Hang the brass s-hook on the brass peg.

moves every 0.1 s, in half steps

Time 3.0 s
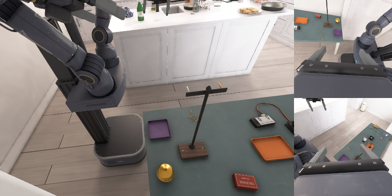C543 R474525348559557558577483439110e391513372 L508553462485564425401484506110e439508518

R498500501500500500489 L498500501
R508510507
R522528515502498499478
R543550526503496498500
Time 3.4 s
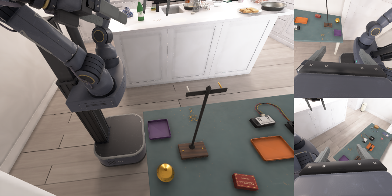C543 R478529350558556559578483439088e392513372 L507553462485564425401484506110e439508518

R561572534505492497490
R570586538507488496500
R570590538504488495489
R570594541500488496500
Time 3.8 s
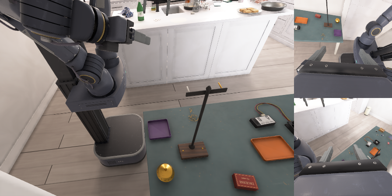C543 R492547357555552565582483445067e398511368 L508553462485564425401484506110e439508518

R568594542494488494489 L498498501
R567596540488490495500
R565596536485492497500
R565596536478494499500
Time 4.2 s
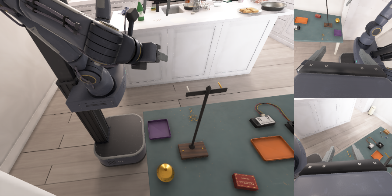C543 R505565365551555566585478452056e411508364 L508553462485564425401484506110e439508518

R566600538475494501500
R566600538473496502500
R564598535471496503497
R563600533471496505500
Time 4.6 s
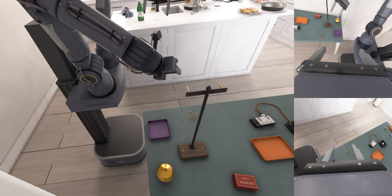C543 R521589373547569555588471461056e428507363 L508553462485564425401484506110e439508518

R560602532472498507500
R560602532476498507500
R561604530480498509500
R559602526486496512500
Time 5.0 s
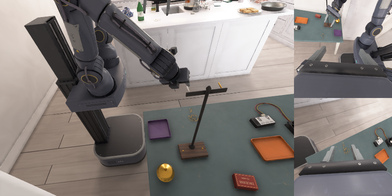C543 R532608379542579545590471467053e451509365 L508553462485564425401484506110e439508518

R557602527493496516500
R555608524502494520500
R553608520511494524500
R545602513518492524500
